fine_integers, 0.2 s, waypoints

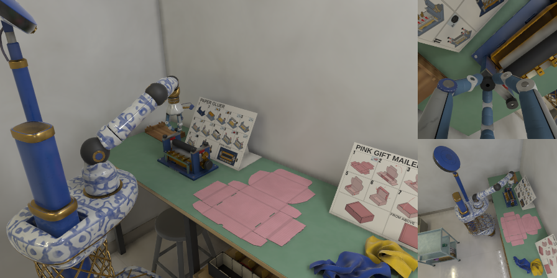R 626 37 161, 0 -1 -100, -100 -7 0, 19, tips 0 -17 146, 16 9 146, -16 9 146. Base. Camera -745 -1068 915, 75 50 -43, 53 -85 -6
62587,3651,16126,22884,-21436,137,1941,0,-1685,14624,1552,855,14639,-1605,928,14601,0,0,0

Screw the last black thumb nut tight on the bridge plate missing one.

62599,3656,15699,22882,-21444,138,477,0,-761,14219,220,136,13925,-462,318,14041,-8,0,-2
